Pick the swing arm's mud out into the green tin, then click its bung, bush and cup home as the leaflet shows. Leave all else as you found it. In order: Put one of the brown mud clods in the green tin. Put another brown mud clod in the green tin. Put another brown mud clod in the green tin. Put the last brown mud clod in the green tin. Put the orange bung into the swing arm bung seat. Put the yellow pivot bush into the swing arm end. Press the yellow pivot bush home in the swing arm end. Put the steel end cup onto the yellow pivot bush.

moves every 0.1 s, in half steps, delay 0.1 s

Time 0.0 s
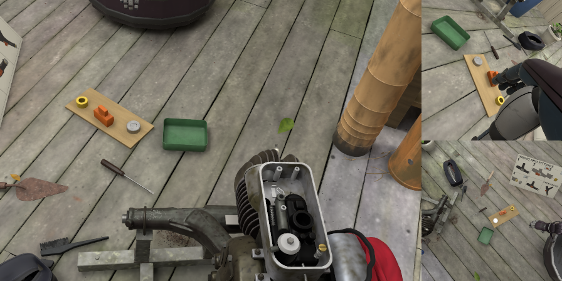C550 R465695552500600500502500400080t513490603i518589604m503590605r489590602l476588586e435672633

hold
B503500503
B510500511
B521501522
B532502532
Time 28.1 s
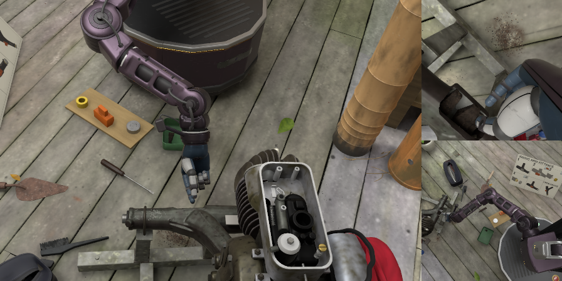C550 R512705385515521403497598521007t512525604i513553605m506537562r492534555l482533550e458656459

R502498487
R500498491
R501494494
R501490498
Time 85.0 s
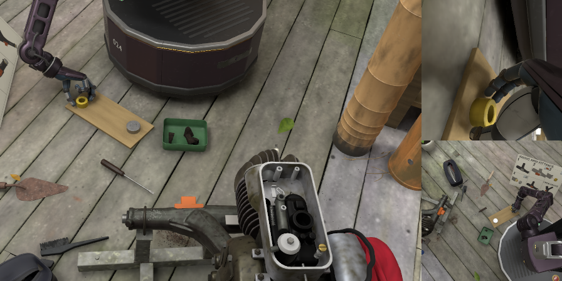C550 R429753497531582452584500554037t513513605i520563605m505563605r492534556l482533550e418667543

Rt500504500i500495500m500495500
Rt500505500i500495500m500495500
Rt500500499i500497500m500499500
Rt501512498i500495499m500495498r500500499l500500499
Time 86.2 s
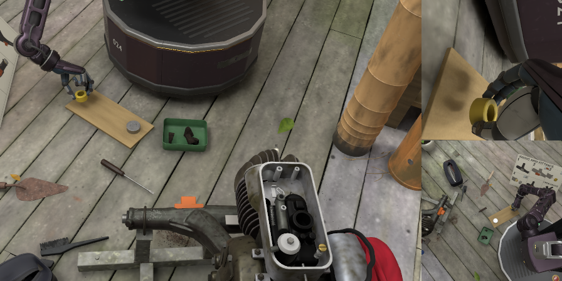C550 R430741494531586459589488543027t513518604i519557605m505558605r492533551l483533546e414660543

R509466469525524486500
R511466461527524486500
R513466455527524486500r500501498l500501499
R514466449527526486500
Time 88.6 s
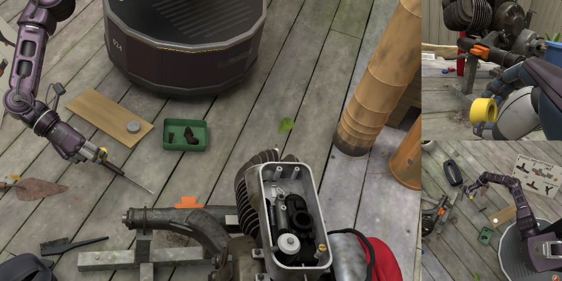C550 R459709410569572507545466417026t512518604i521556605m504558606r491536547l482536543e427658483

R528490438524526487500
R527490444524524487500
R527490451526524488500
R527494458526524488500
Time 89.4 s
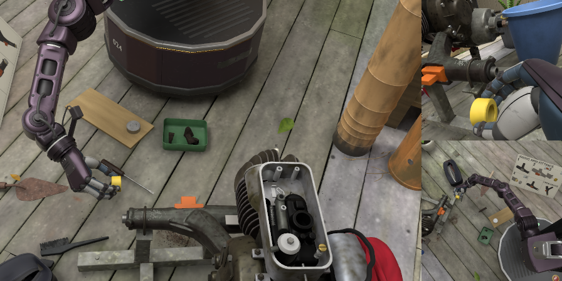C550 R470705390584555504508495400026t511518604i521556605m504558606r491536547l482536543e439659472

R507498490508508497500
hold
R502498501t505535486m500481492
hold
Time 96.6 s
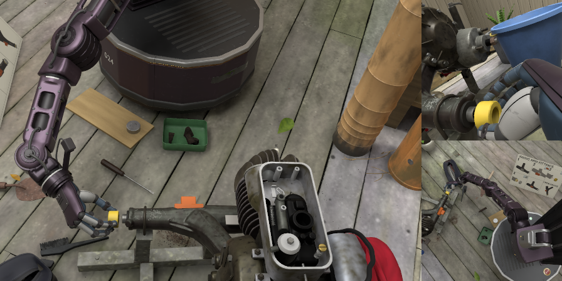C550 R472704370590543499505487401025t506518604i517555605m498557605r491536547l482536543e443664453

R511498501
R513498500500496500500
R513498502
R511498501500498500500
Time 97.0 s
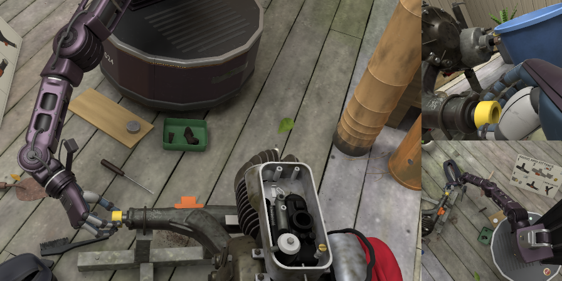C550 R474704370590543500507486401025t505518604i517555605m498557605r491536547l482536543e445664452

hold
hold
R504500502
hold
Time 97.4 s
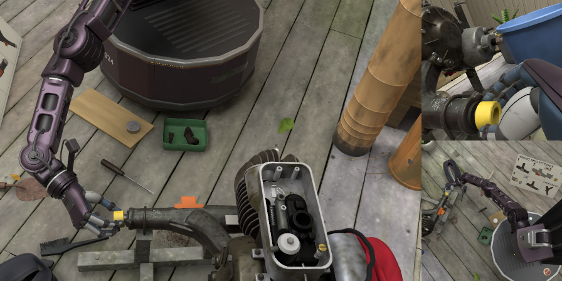C550 R475704370590543501507486401025t504518603i517555604m498557605r491536547l482536543e445664452

hold
R502500501499508506500
R503500504499514511500
R504500504t509542481i500481492
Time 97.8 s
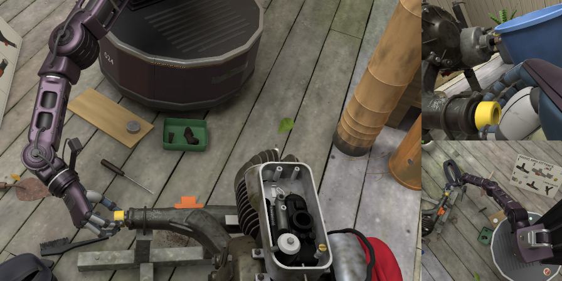C550 R475704370589546496503486401025t504518603i517554604m498557605r491536547l482536543e439664456

R508502502
R508502502
R508502502
hold
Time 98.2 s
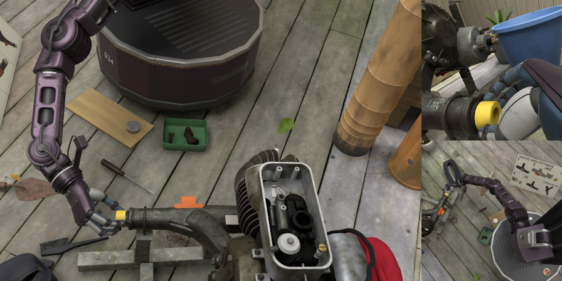C550 R476704370588547495502486401025t505517603i517554604m498557605r491536547l482536543e437664457

R506502501500500500500t510541482
hold
hold
R511502501t510543479i500480492
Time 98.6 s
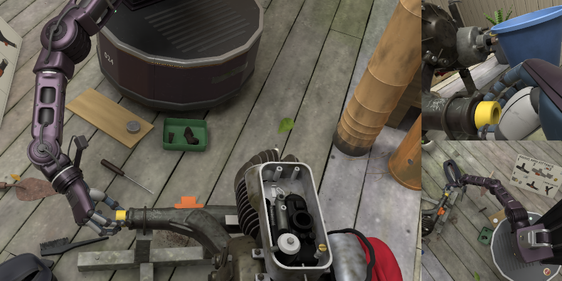C550 R476704370588547495502486401025t505517604i517554604m498557605r491536547l482536543e437664457

R517504502
R521506502
R526508502
R526508502t512545478m506479490
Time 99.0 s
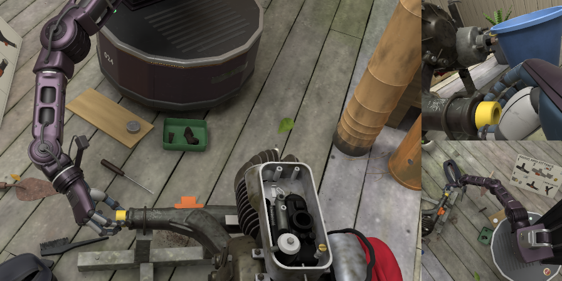C550 R476704370588548494501486401025t505516603i516553604m498556604r491536547l482536543e437664457

R528510503
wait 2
R530508503
R532510503
R535510502
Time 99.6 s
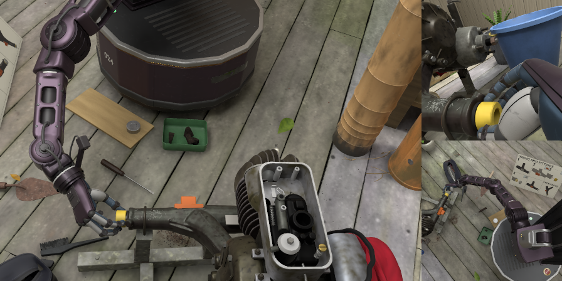C550 R476704370587548493500486401025t505516604i516553603m498555604r491536547l482536543e437664457

R537510502
hold
hold
R525506503
R516504503
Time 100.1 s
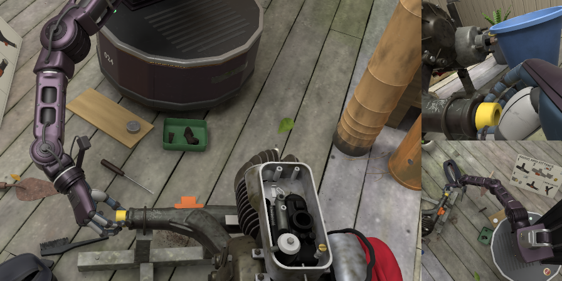C550 R476704369587548493500486401025t505515604i516552603m499554604r491536547l482536543e437664457

R508502502
R502500501
hold
R506500501
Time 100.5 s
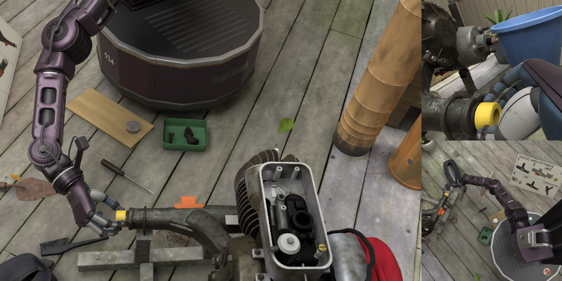C550 R476704370588548495502486401026t506515604i516553604m499555604r491536547l482536543e438664456

hold
hold
R504500500t508537487i501485495m505484493
R502500501t502513498i501495499m502495499
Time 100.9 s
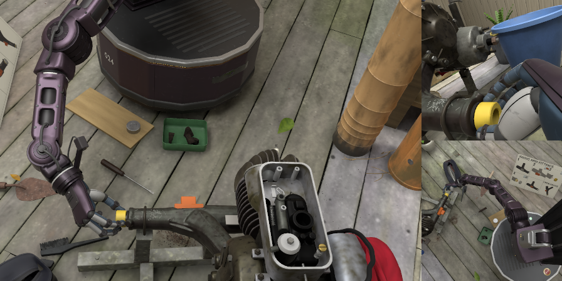C550 R476704370588547495502486401026t506516604i516553604m498555604r491536547l482536543e438664456

Rt499499500i499501500m499501500
R502498501t499497500i499503500m498503500
R501498503t499495499i499505500m498504499
R497500505t503491500i500514501m501513500r500499503l500498502
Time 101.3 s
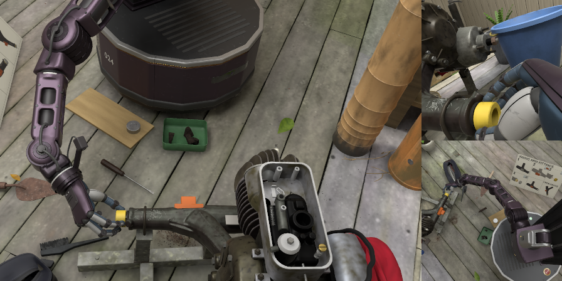C550 R475704370588547495502486401031t506513604i517556604m498558605r491536547l482536543e438664456

R491500505t505495500i502517500m503510500l500499502
R485498504t505499501i503510501m505507501r500498506l500499504
R479498501i503502500r500499503
R477498502t502503500m504501500l501498503
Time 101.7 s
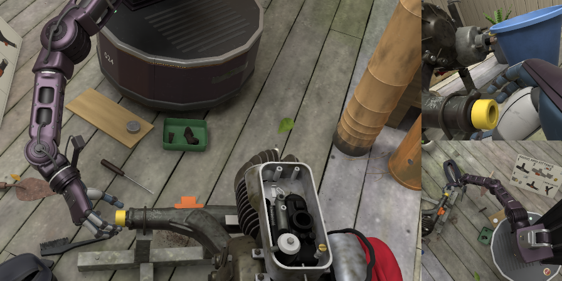C550 R472704370588547495502486401049t511508604i519570605m502568605r492534552l481534546e437664457

R481502502t501502500m503500500r500500502l501499503
R487504500
hold
Rr500500502l500500501
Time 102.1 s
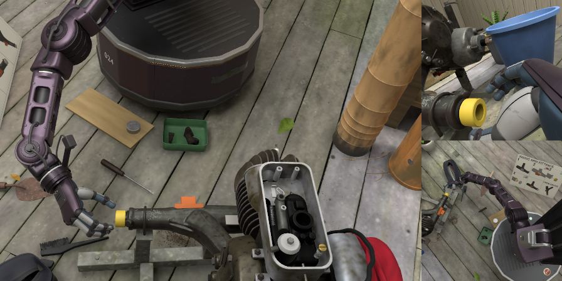C550 R469705370588547495502486401046t512510604i520569605m505569605r492534554l482533549e438664456

hold
hold
R499500502506504496500t501505500i500495500m500495500
R499500502512506493500
R500500500519508489500t500505500i500495500m500495500
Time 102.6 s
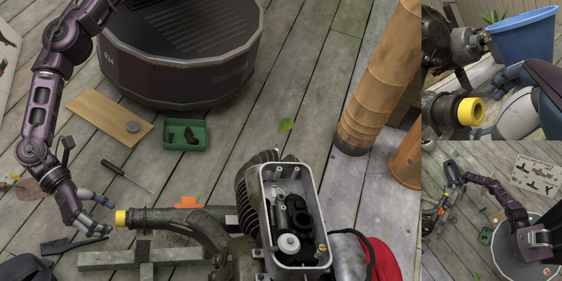C550 R469705370589546495500489401042t512512604i520567605m505566605r492534555l482533550e437664456

R500502500522510486500t500504500i500495500m500495500
R502502501526512484500t500504500i500495500m500495500
R501502503527512482500t500504500i500496500m500495500
R499502502526512484500t500504500i500496500m500495500
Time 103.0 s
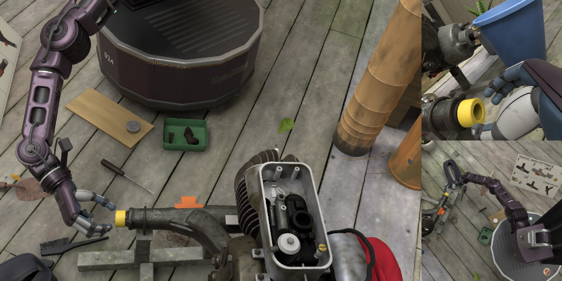C550 R470706371594535495491509401029t513518604i520560605m505559605r492534555l482533550e436663456

R499502502523512485500t500504500i500496500m500495500
R502502501519510489500t500504500i500496500m500495500
R502500501513506491500t500504500i500496500m500495500
Rt500504500i500496500m500495500
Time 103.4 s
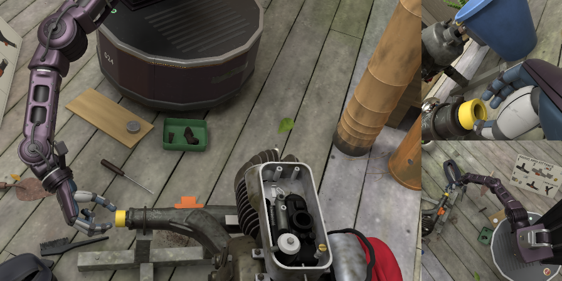C550 R470706370596528493486523404021t513521604i520556605m505554605r492534555l482533550e435662457

Rt500504500i500496500m500495500
Rt500504500i500496500m500495500
R502500501t500504500i500495500m500495500
Rt499500500i500495500m501495500
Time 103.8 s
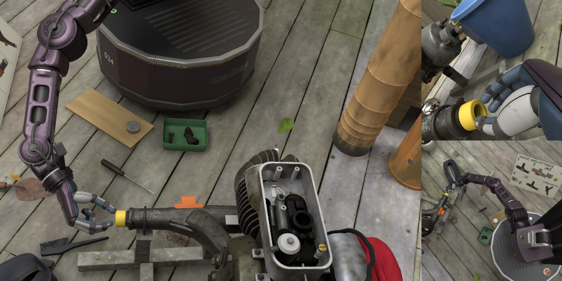C550 R470706371596527493486525404011t513525605i520550605m505547606r492534555l482533550e435662457

R504500502i500495500m500495500
Ri500495500m500496500
R502498501i500495500
Rt501506499i499498499m500498499
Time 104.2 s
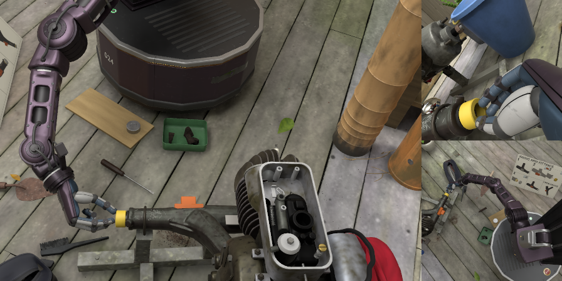C550 R470706371596527493486525404005t512525605i520544606m505542606r492534555l482533550e435662457

Rt502515495i498495497m500494496r500500498l500500499
Rt503526490i497491495m499489493l501500498
R499498497t505535482i497487493m498486491r500500497
R498500495502502501500t505535481i498489494l501500498
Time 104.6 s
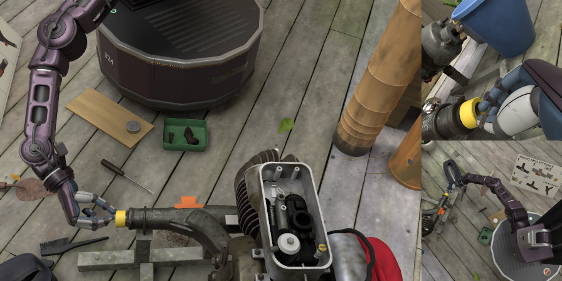C550 R470706371596527494487525404000t512528604i518537602m505535601r492534554l482533549e435662457

R501500494r500500498l501500498
R503500495i499494497r500500498l500500498
R507500495r500500498l500500498
R512500495i499494496r500500498l500500498
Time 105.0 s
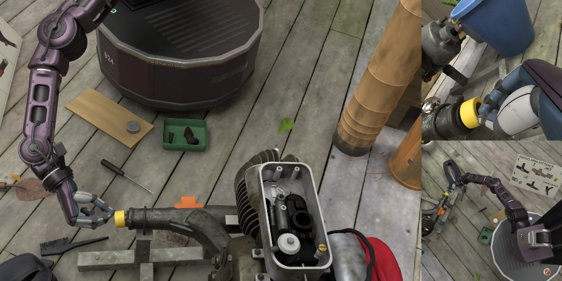C550 R470706371596527494486526404000t512529604i517535601m504534601r492534551l483533546e435662457

R518500495t505532482r500500498
R522500495r500501498l500501498
R524500496i499495497m499493495
R527502495i499496497r500501499
